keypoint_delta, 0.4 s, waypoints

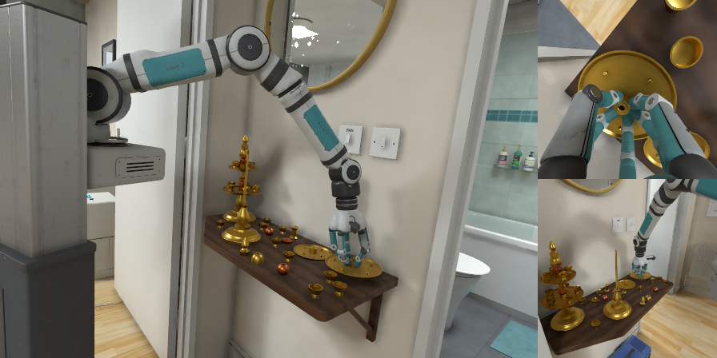R 262 349 848, 17 98 -8, -53 16 83, 12, tips 0 -24 146, 12 -2 145, 5 6 145, -5 9 145, -21 -6 146. Base. Camera 384, 1 16 99, 100 -9 0

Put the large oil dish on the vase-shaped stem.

R409391544494502509507498489t500520489i475501483m486480482r513477481l527508483 B500500500
